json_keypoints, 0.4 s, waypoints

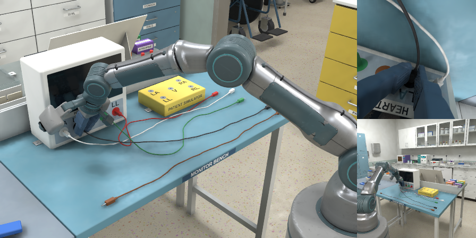R 647 544 50, 47 16 -87, -33 94 -1, 11. Base. Camera -558 832 805, 76 -40 -50, -45 -89 3
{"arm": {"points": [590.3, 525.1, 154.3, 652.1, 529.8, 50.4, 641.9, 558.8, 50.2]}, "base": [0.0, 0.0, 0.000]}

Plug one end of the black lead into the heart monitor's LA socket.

{"arm": {"points": [589.3, 525.2, 153.3, 649.2, 534.4, 49.2, 642.3, 554.1, 49.0]}, "base": [0.7, 0.1, 0.000]}
